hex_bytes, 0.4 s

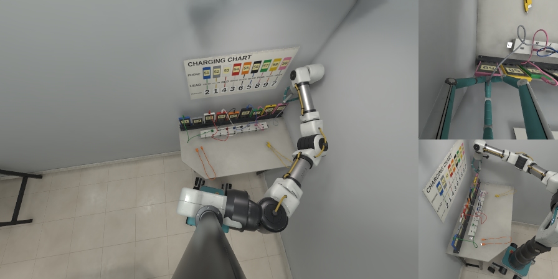R 505 892 621, -1 99 12, -97 -4 26, 2, tips 0 -11 198, 8 6 198, -2 0 196. Base. Camera 1078, 0 93 36, 100 0 0

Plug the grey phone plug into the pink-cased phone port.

8017FB821800800800ED280080080080080080080C8037FC800800800
